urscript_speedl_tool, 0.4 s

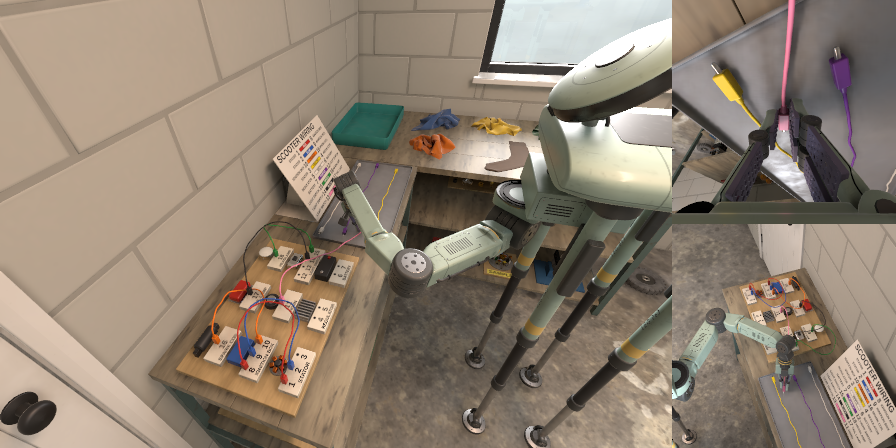R 62 783 908, 22 94 25, -74 0 67, 12. Base. Camera 812, -3 64 76, 100 5 0

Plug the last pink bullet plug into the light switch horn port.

speedl(in_tool([-0.001, -0.003, -0.059, -0.03, 0.06, 0.09]), a=5)
rq_move(240)
set_base([0.000, 0.000, 0.000])
